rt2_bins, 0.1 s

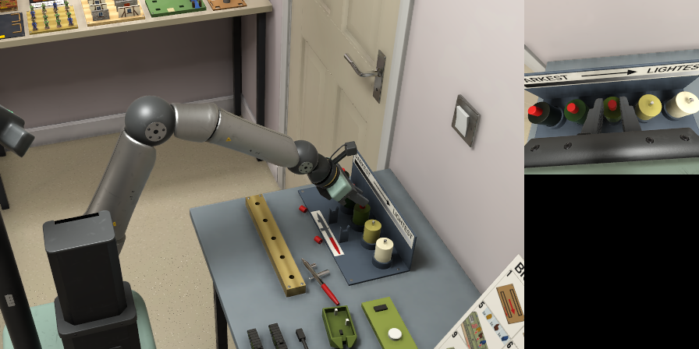R 84 -653 104, 0 -71 -71, -100 0 1, 24. Base. Camera -1084 -27 1241, 74 -24 -63, -30 -95 1

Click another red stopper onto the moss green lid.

0 128 125 129 128 127 128 200 128 128 128
